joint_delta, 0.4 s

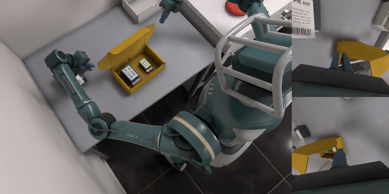R joints 79 41 -74 79 -77 77 -140, 552 -149 191, 4 49 -87, -6 -87 -50, 0. L joints 70 36 -46 55 88 -101 12, 584 272 190, -4 -50 -86, -5 -86 50, 11. Torso joints 423. Base. Camera 62 410 1121, 25 -23 -94, -67 -74 1

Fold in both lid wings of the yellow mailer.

R504498495496503496498500 L500500500499500500498492 B500500500
